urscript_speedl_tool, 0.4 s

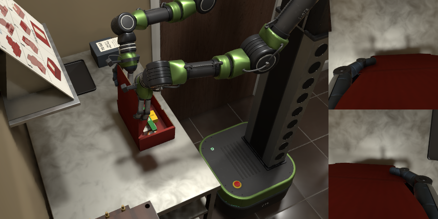R -164 968 1014, -24 96 -16, -56 -1 83, 14, tips 0 -6 138, 12 21 145, -12 29 146. L -101 968 885, -27 96 -10, -31 1 95, 18, tips 0 7 139, 12 -22 145, -12 -33 146. Base. Camera 2013, 0 74 68, 100 0 0

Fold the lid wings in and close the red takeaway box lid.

speedl(in_tool([0.001, 0.000, -0.001, 0.00, 0.00, 0.00]), a=5) # right
rq_move(254) # right
set_thumb([0.000, -0.011, 0.009]) # right
set_index([0.000, 0.008, 0.007]) # right
set_middle([0.000, 0.011, 0.005]) # right
speedl(in_tool([0.001, 0.002, 0.001, 0.00, 0.00, 0.00]), a=5) # left
rq_move(255) # left
set_thumb([0.000, -0.002, 0.002]) # left
set_index([0.000, 0.004, 0.001]) # left
set_middle([0.000, 0.005, 0.000]) # left
set_base([0.000, 0.000, 0.000])
